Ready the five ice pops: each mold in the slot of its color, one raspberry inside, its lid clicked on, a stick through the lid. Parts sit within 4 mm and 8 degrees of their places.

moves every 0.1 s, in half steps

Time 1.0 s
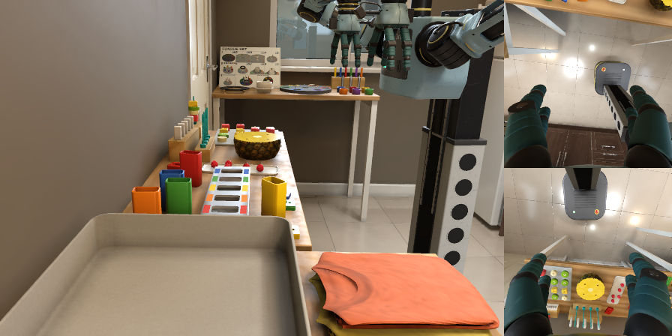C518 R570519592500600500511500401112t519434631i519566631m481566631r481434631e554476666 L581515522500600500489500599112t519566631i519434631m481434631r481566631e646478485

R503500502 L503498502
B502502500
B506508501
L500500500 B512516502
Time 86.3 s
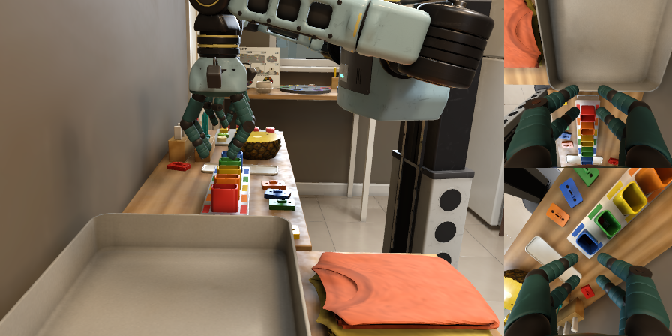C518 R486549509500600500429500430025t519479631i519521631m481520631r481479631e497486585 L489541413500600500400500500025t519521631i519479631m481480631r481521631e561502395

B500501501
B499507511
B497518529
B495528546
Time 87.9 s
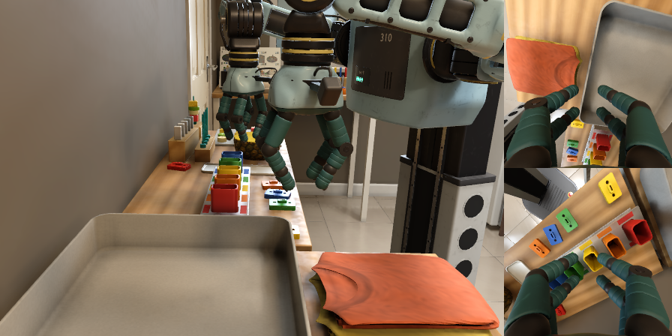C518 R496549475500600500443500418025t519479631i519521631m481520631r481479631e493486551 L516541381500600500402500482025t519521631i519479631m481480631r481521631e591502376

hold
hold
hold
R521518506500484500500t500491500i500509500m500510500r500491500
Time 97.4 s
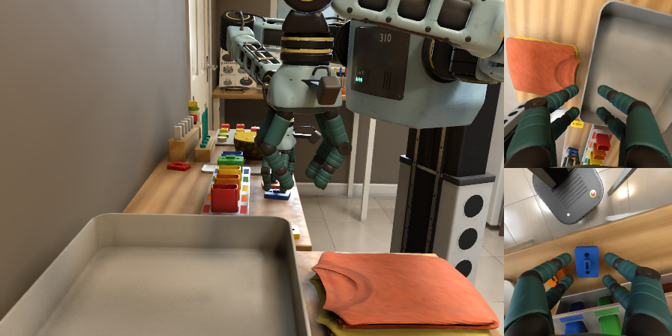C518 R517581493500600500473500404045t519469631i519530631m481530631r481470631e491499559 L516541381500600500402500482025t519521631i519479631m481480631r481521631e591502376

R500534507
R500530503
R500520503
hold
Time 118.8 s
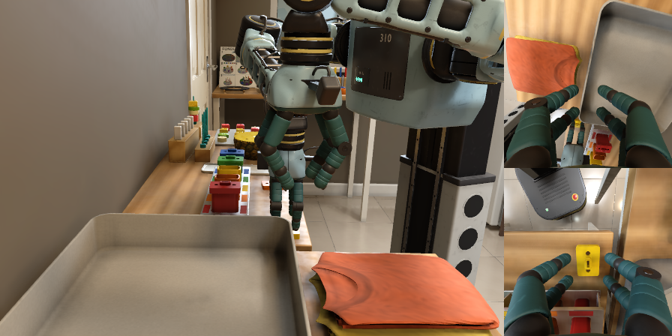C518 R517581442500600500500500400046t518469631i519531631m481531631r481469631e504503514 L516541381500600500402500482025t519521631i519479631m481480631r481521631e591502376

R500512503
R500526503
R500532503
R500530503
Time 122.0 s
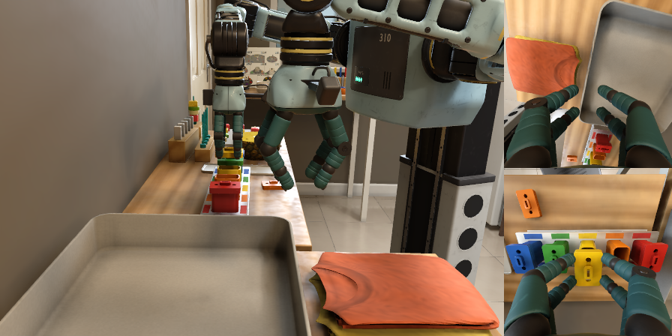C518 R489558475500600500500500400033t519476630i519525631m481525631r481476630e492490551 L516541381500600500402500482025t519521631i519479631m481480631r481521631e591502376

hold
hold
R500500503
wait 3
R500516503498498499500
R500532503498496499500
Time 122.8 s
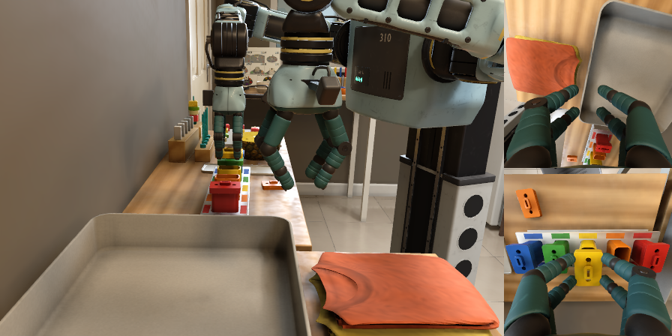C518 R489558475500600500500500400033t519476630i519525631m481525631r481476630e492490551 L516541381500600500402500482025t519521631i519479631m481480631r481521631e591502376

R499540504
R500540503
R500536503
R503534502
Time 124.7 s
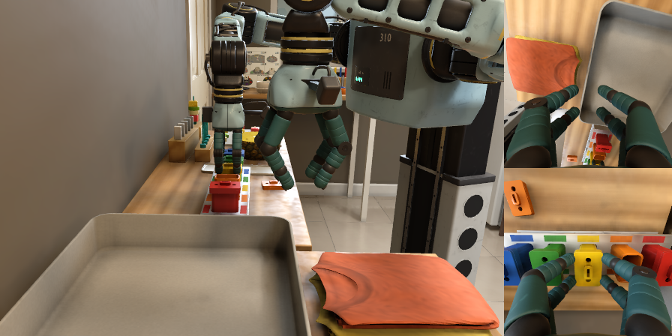C518 R489566476500600499501499400034t519476630i519526631m481526631r481475631e491494551 L516540381500600500402500482025t519521631i519479631m481480631r481521631e591502376

R505454506t500496500i500503500m500503500r500496500
R519446524500498500500
R538456549500496500500
R563480582500494500500t500498500i500501500m500502500r500498500e506480575
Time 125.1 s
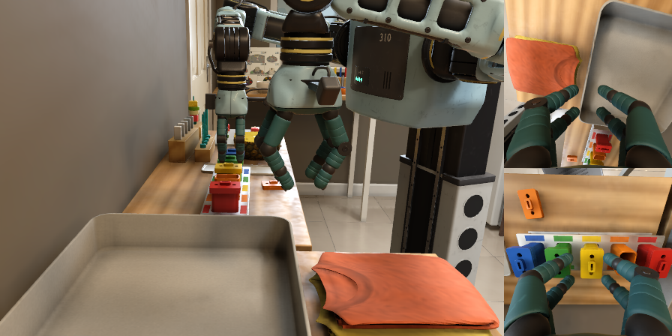C518 R491559478500600499502499400041t519472630i519529631m481528631r481472631e492491555 L516541381500600500402500482025t519521631i519479631m481480631r481521631e591502376

R581506608500494500500i500501500e510488593
R592532621500492500500i500501500e514500598
R594554621501492498500t500499500i500501500r500499500
R587578610
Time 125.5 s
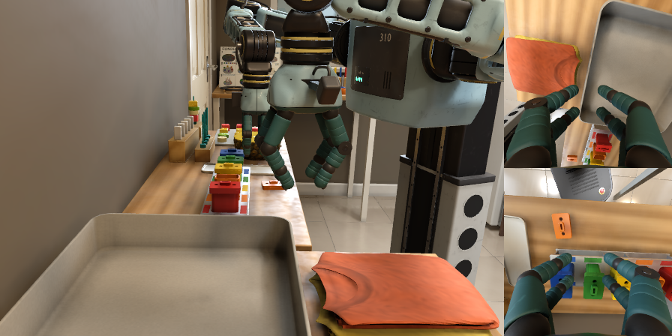C518 R504562496499600499506499400043t519471630i519530631m481530631r481470631e494490571 L516540381500600500402500482025t519521631i519479631m481480631r481521631e591502376

R575596594504494498500
R555596566
R534584541501496498500
R517556520
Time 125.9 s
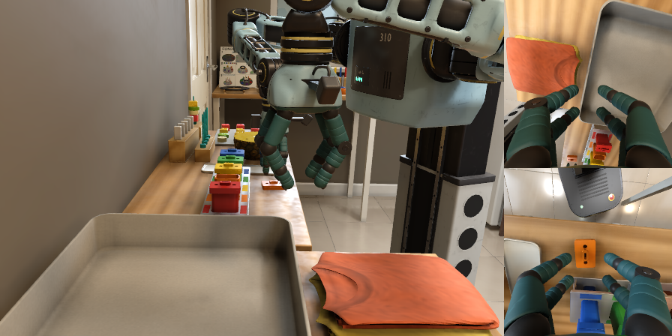C518 R514577508500600500509500400044t519470630i519530631m481530631r481470631e494497578 L516540381500600500402500482025t519521631i519479631m481480631r481521631e591502376

hold
hold
hold
hold
hold
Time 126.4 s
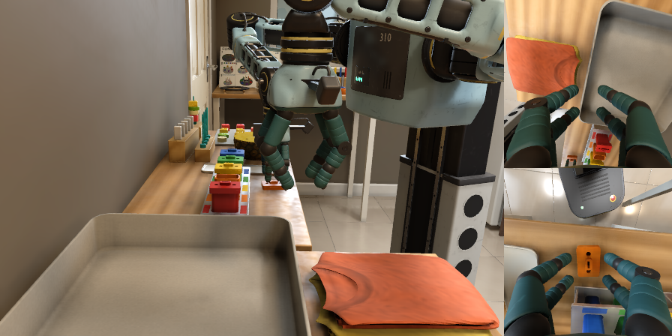C518 R515581509500600500509500400044t519470630i519530631m481530631r481470631e494499578 L516540381500600500402500482025t519521631i519479631m481480631r481521631e591502376

hold
hold
hold
R503500500
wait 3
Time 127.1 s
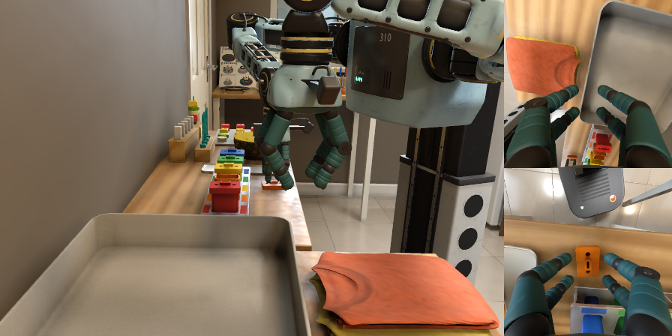C518 R515581509500600500509500400044t519470630i519530631m481530631r481470631e494499578 L516541381500600500402500482025t519521631i519479631m481480631r481521631e591502376

hold
R500514500
R500528500e495506486
R500534500500498500500e495510484
R502530501
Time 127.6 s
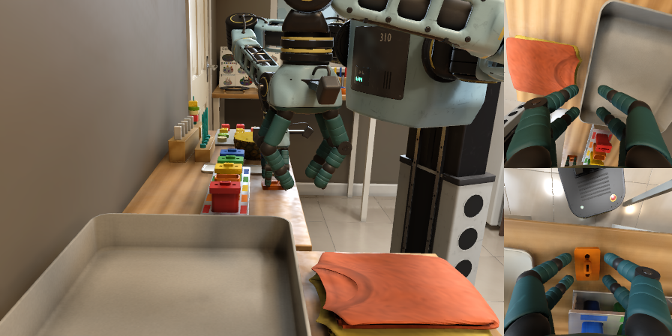C518 R515585509500600500509500400044t519470630i519530631m481530631r481470631e494500576 L516540381500600500402500482025t519521631i519479631m481480631r481521631e591502376

R502518501
hold
hold
hold
hold
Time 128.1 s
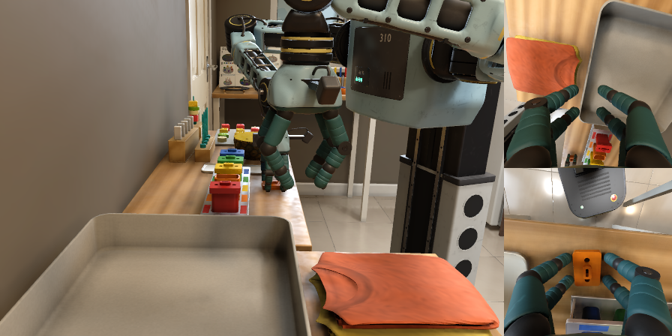C518 R515587509500600500510500401044t519470630i519530631m481530631r481470631e493501575 L516541381500600500402500482025t519521631i519479631m481480631r481521631e591502376

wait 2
R502502504t500504500i500495500m500496500r500505500
hold
Rt500504500i500495500m500496500
R500498503t500504500i500495500m500496500r500505500
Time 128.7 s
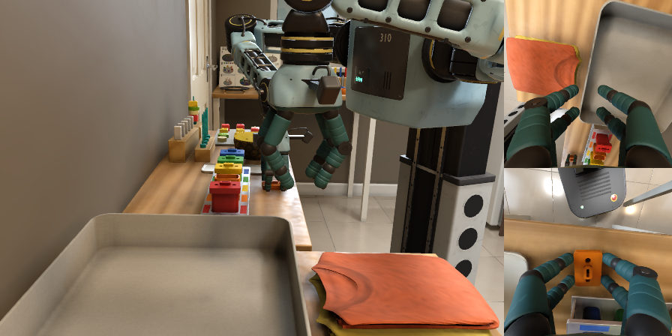C518 R515587509500600500510500401037t519473630i519527631m481527631r481473631e493501576 L516540381500600500402500482025t519521631i519479631m481480631r481521631e591502376

R500472500t500499500i500499500m500496500
R498440496t500502500i500494499m500495499r500505499
R488406479500502500500t500510498i500483495m500484496r500516496
R475388456500504500500t500518494i500473489m500474490r500526490
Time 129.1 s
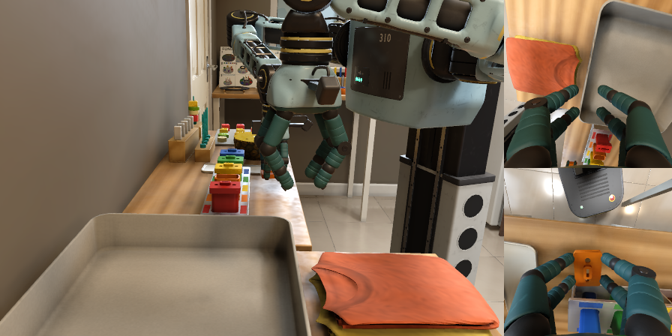C518 R514577507500600500509500400034t519475631i519525631m481525631r481475631e494497577 L516540381500600500402500482025t519521631i519479631m481480631r481521631e591502376

R462388427500504500500t500519493i500471488m500472488r500529488
R451400406500506500500i500472489m500473489e491452428
R442418387500506500500r500528489
R435434376500506500500
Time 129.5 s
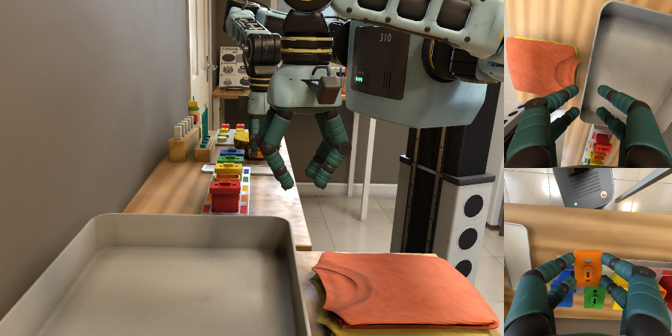C518 R505562492500600500506500400033t519476630i519525631m481524631r481475631e493490567 L516541381500600500402500482025t519521631i519479631m481480631r481521631e591502376

R434450371500506500500
R433462370498508499500
R435478374497508500500
R442490384497508500500e513512390
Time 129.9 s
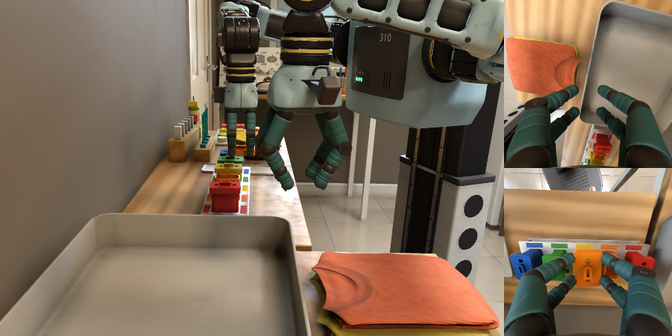C518 R496556473501600501503501400033t519476630i519525631m481524631r481475631e492489548 L516541381500600500402500482025t519521631i519479631m481480631r481521631e591502376

R453506412
R469518442498504503500
R484518471
R493512490
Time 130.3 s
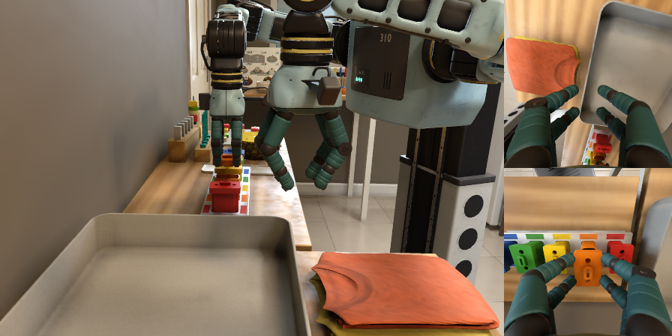C518 R489558460501600501500501400033t519476630i519525631m481524631r481475631e494491536 L516541381500600500402500482025t519521631i519479631m481480631r481521631e591502376

hold
hold
hold
hold
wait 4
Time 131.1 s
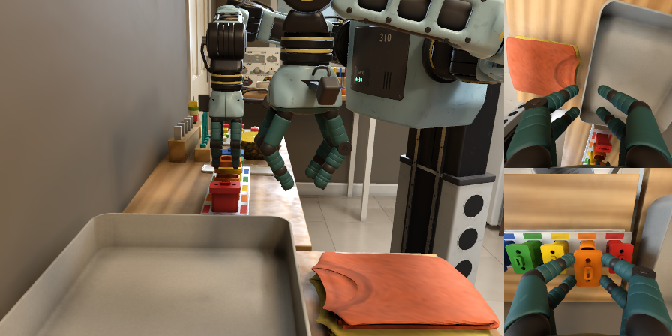C518 R489558460500600500500500400033t519476630i519525631m481524631r481475631e494492536 L516541381500600500402500482025t519521631i519479631m481480631r481521631e591502376

R503514502
R503530502499498502500
R503538502
R502538504
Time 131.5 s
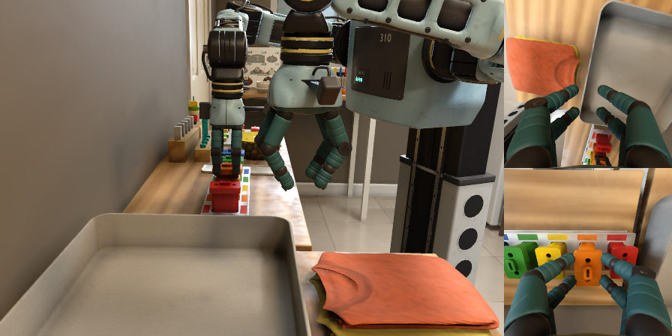C518 R489562460500600500501500400033t519476630i519525631m481524631r481475631e494494536 L516541381500600500402500482025t519521631i519479631m481480631r481521631e591502376

R502536504
R502536504
R500532503
R500528503
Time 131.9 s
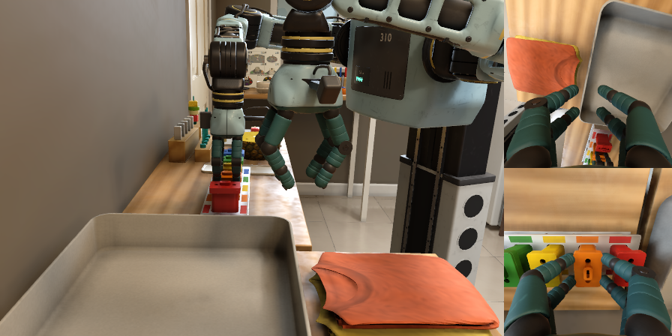C518 R489567460499600499501499400032t519476630i519525631m481524631r481475631e494496536 L516540381500600500402500482025t519521631i519479631m481480631r481521631e591502376

R500528503
R500524503
R500510503
R500498503e501494498
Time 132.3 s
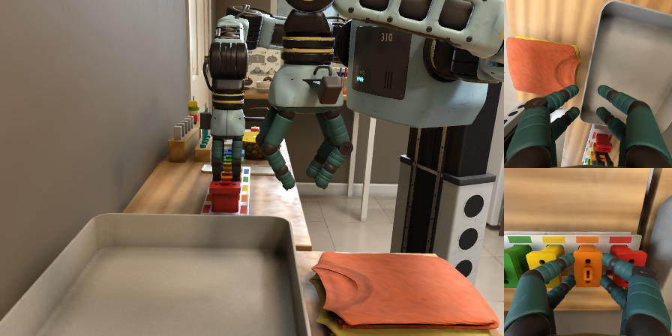C518 R489567460499600499501499400032t519476629i519525631m481524630r481475630e494497535 L516541381500600500402500482025t519521631i519479631m481480631r481521631e590502376

R500496503e501494498
Re501494498
hold
hold
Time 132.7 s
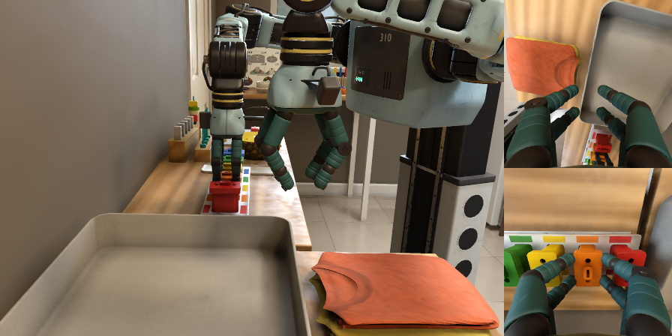C518 R489567460499600499501499400033t519476629i519525631m481524630r481475631e494496536 L516541381500600500402500482025t519521631i519479631m481480631r481521631e591502376

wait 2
Rt500509498i500485496m500486496r500514496
R502494501t500499500i500499500m500499500r500499500
R502474501t500498500i500502500m500502500r500498500
R500454507t500497500i500503500m500503500r500497500
R491442528
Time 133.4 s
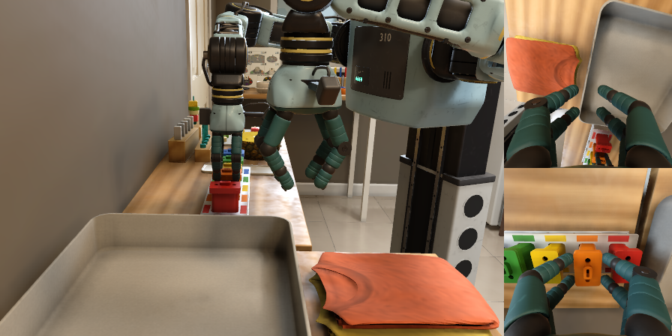C518 R489563460500600500501500400038t519473630i519527631m481527631r481472631e494494536 L516541381500600500402500482025t519521631i519479631m481480631r481521631e591502376

R481440556500502503500
R469448592501502506500i500502500m500502500r500498500e491466586
R457456620500504507500t500499501i500502500m500502500e493468610
R451466638501504506500t500498501i500502500m500502500e498476626
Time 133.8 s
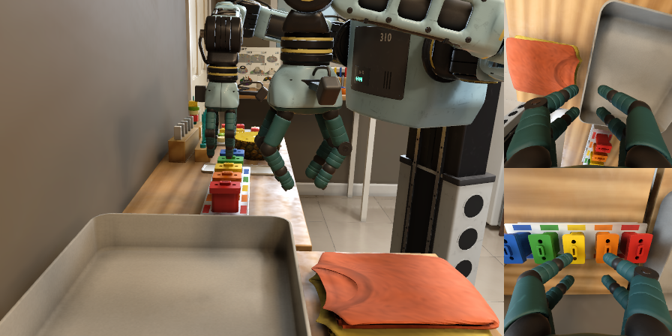C518 R484555472497600499500499400041t519472630i519529631m481529631r481471631e492489548 L516541381500600500402500482025t519521631i519479631m481480631r481521631e591502376

R448472646501504506500e506488632
R446480649501504506500e515498631
R445484651502504507500t499499500e524502628
R445488651e532508624
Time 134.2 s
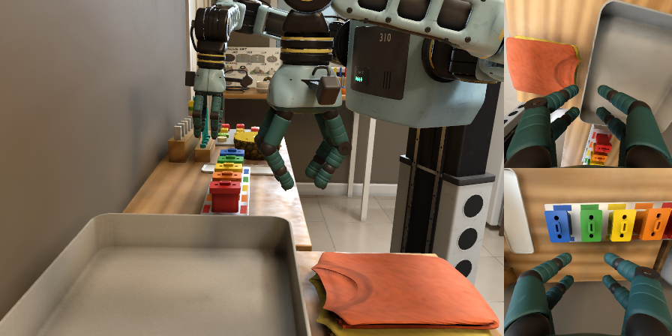C518 R475551495493600499498499400044t519470631i519530631m481530631r481470631e494487571 L516541381500600500402500482025t519521631i519479631m481480631r481521631e591502376

R446490649502504504500e540514617
R447494650502504504500e546520609
R446496652504504505500e550524603
R446500652504504505500e553526592
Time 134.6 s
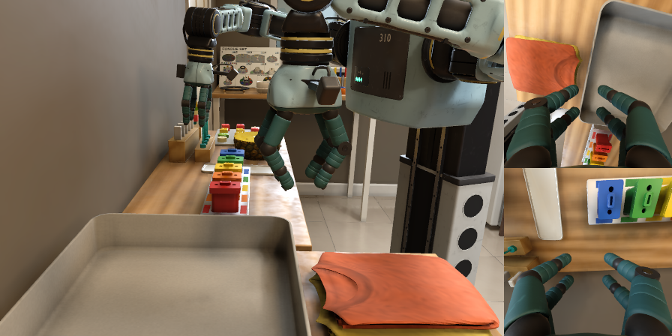C518 R466549519491600499496499400044t518469631i519530631m481530631r481470631e502490590 L516541381500600500402500482025t519521631i519479631m481480631r481521631e591502376

R446502652504502505500e555530584
R445504651504502505500e556530575
R445506651502504507500e555528564
R445512651502504507500
